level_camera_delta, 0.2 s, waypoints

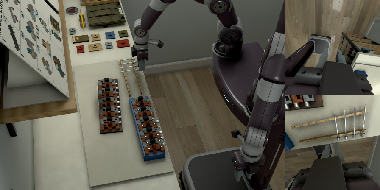R -9 1261 1398, 0 100 -1, -21 1 98, 18. L 348 1187 749, 0 100 1, -98 0 -20, 30. Base. Camera 1331, 0 72 69, 100 0 0

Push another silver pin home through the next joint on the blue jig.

R494516522501501501500 L500500500 B499501500
